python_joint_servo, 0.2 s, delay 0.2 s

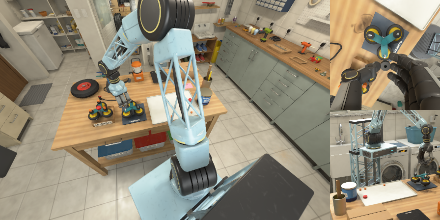R joints 18 30 30 106 -20 49 -163, 689 56 1069, 0 0 -100, -100 -9 0, 24, tips 0 -23 176, 30 18 178, 0 24 179, -30 19 177. Torso joints 563. Camera 4 160 1710, 54 -37 -76, -56 -83 0
arm.servo_j([0.321, 0.523, 0.530, 1.852, -0.342, 0.857, -2.852])
arm.gripper.move(0.024)
arm.move_thumb(0.000, -0.023, 0.176)
arm.move_index(0.030, 0.018, 0.178)
arm.move_middle(0.000, 0.024, 0.179)
arm.move_ring(-0.030, 0.019, 0.177)
torso.move(0.563)

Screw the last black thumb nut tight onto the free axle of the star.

arm.servo_j([0.310, 0.553, 0.515, 1.862, -0.363, 0.820, -2.837])
arm.gripper.move(0.008)
arm.move_thumb(0.000, -0.020, 0.175)
arm.move_index(0.030, 0.017, 0.177)
arm.move_middle(0.000, 0.016, 0.176)
arm.move_ring(-0.030, 0.018, 0.177)
